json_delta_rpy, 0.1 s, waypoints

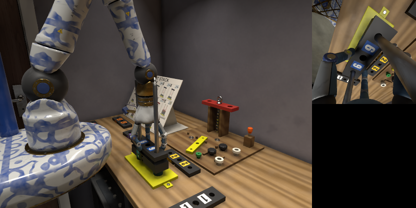R 340 -53 96, -1 0 -100, 100 0 -1, 81, tips 0 -32 148, 52 30 150, -45 29 149. Base. Camera 21 -615 431, 52 81 -28, 84 -54 -3

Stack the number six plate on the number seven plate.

{"arm": {"position": {"x": 0.3, "y": 0.0, "z": -7.4}, "rotation": {"roll": -0.1, "pitch": -0.2, "yaw": 0.0}, "grip": 0.47, "thumb": {"thumb_x": 0.0, "thumb_y": 31.7, "thumb_z": -14.3}, "index": {"index_x": -6.1, "index_y": -21.9, "index_z": -1.5}, "middle": {"middle_x": 5.4, "middle_y": -24.4, "middle_z": -2.5}}, "base": {"forward": 0.1, "left": 0.1, "turn_left": 0.0}}
